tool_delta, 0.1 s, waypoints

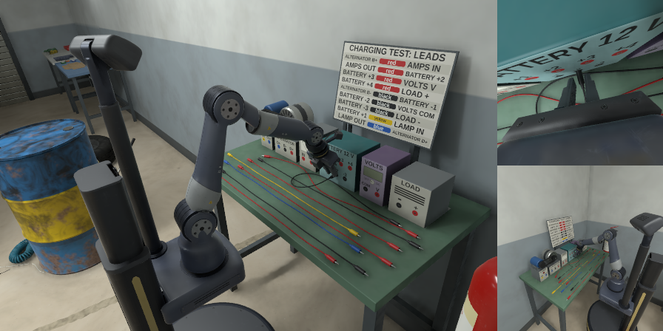R 249 660 1088, 40 88 27, 57 0 -82, 19. Base. Camera 723, -5 48 87, 100 10 0

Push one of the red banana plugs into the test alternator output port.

R499497481500500501500 B500500500
